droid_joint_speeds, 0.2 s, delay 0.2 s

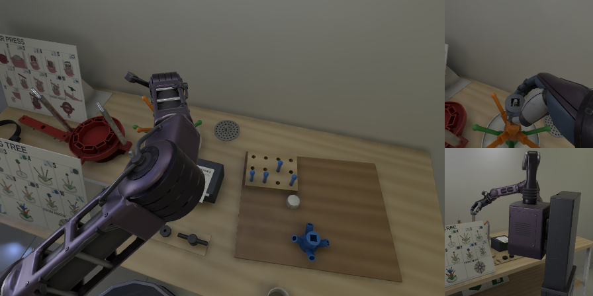R joints -38 116 21 83 120 -25 40, 574 -405 256, 29 49 -82, 87 -50 0, 34, tips 12 15 104, 19 62 105, 6 62 105, -9 36 47, -18 35 43. Torso joints 650. Base. Camera 13 -495 747, 56 -9 -83, -22 -97 -5

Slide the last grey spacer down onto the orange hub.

[-0.01, 0.00, 0.00, 0.00, 0.00, 0.01, 0.00, 0.77, 0.000, 0.000, 0.000, 0.000, 0.000, 0.000, 0.000, 0.000, 0.000, 0.000, 0.000, 0.000, 0.000, 0.000, 0.000, 0.000, 0.000, 0.000, 0.00]
